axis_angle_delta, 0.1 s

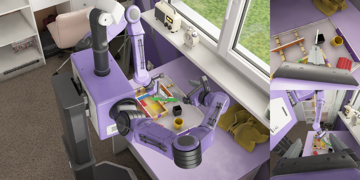R 382 -139 1185, -20 91 -37, 96 26 11, 94. L 446 102 857, 58 -34 -74, -50 -87 0, 3. Base. Camera -276 -964 2276, 31 61 -73, 90 -44 1

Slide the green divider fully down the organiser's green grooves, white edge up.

right position: 0.0 0.0 0.0
left position: -2.9 1.9 -0.1; rotation: 0.01 -0.02 1.00 12.0; gripper: 0.0
base: 0.0 0.0 0.0
